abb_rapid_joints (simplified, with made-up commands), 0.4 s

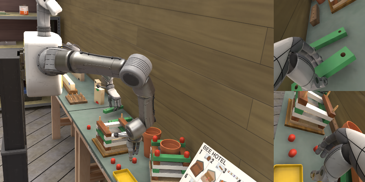R joints 82 67 -130 106 -149 -6 -138, 444 -294 113, 0 0 -100, 42 91 0, 41, tips 14 22 134, 25 79 135, 7 79 135, -11 80 132. L joints 38 67 -66 77 123 -41 -77, 564 456 54, 0 1 -100, -41 91 1, 27, tips 15 -27 134, 25 -70 135, 7 -70 135, -11 -70 132. Torso joints 893. Camera -37 -1546 926, 34 88 -33, 94 -34 7
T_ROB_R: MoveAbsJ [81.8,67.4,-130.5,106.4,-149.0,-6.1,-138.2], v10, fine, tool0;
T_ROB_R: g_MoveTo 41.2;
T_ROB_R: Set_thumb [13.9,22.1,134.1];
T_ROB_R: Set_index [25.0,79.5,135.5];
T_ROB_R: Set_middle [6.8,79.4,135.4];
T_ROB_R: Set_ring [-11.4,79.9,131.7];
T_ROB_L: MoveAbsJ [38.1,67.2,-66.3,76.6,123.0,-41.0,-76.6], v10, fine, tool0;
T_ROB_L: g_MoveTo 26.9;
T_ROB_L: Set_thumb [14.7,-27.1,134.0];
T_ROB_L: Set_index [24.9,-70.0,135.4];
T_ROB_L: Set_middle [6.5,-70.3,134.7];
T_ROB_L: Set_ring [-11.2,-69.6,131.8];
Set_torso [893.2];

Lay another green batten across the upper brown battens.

T_ROB_R: MoveAbsJ [81.8,67.3,-130.5,106.3,-149.0,-6.2,-138.2], v10, fine, tool0;
T_ROB_R: g_MoveTo 41.1;
T_ROB_R: Set_thumb [14.2,22.1,134.1];
T_ROB_R: Set_index [25.0,79.4,135.5];
T_ROB_R: Set_middle [6.8,79.6,135.4];
T_ROB_L: MoveAbsJ [41.9,76.1,-76.9,103.7,109.6,-28.0,-57.6], v300, fine, tool0;
T_ROB_L: g_MoveTo 12.2;
T_ROB_L: Set_thumb [15.7,-49.1,128.0];
T_ROB_L: Set_index [23.0,-57.1,131.5];
T_ROB_L: Set_middle [6.4,-64.8,132.9];
T_ROB_L: Set_ring [-11.1,-66.0,130.9];
